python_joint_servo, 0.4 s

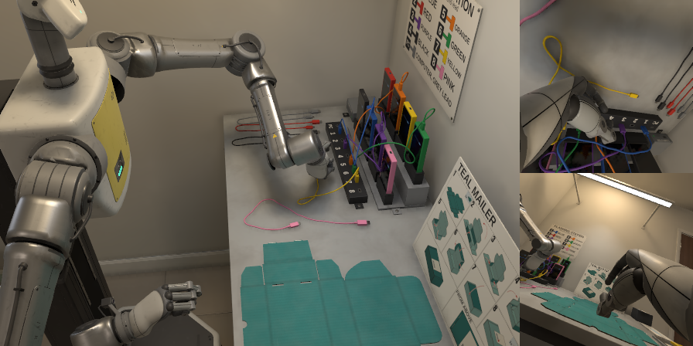R joints -15 68 -69 120 -112 -75 146, 276 -238 99, 84 31 -44, 47 -2 88, 9, tips 17 33 122, 18 68 124, 7 47 81, -11 44 71. L joints 69 41 -97 101 42 -93 -39, 660 263 75, 57 79 -21, 11 18 98, 7, tips 17 -34 122, 18 -67 124, 6 -47 80, -11 -43 71. Torso joints 804. Base. Camera 398 -912 1025, 3 76 -65, 100 -8 -4
right.servo_j([-0.263, 1.194, -1.212, 2.093, -1.947, -1.308, 2.540])
right.gripper.move(0.009)
right.move_thumb(0.017, 0.033, 0.122)
right.move_index(0.018, 0.068, 0.124)
right.move_middle(0.007, 0.047, 0.081)
right.move_ring(-0.011, 0.044, 0.071)
left.servo_j([1.196, 0.707, -1.693, 1.760, 0.733, -1.616, -0.678])
left.gripper.move(0.007)
left.move_thumb(0.017, -0.034, 0.122)
left.move_index(0.018, -0.067, 0.124)
left.move_middle(0.006, -0.047, 0.080)
left.move_ring(-0.011, -0.043, 0.071)
torso.move(0.804)
base.move(0.000, 0.000, 0.000)

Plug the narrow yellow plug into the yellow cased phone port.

right.servo_j([-0.262, 1.194, -1.212, 2.092, -1.948, -1.308, 2.541])
left.servo_j([1.259, 0.696, -1.672, 1.623, 1.138, -1.621, -1.143])
left.move_index(0.018, -0.068, 0.124)
